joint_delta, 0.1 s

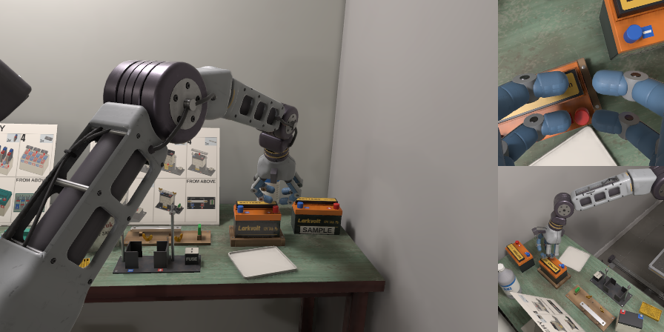R joints -54 40 66 11 49 67, 751 655 117, 14 44 -89, 95 -31 0, 17, tips 18 -17 130, 18 17 130, -18 16 130, -18 -17 131. Torso joints 213. Camera 565 -303 454, 11 96 -25, 99 -10 4

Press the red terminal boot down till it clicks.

R501503497501500499496t500504500i500497500m500497500r500503500
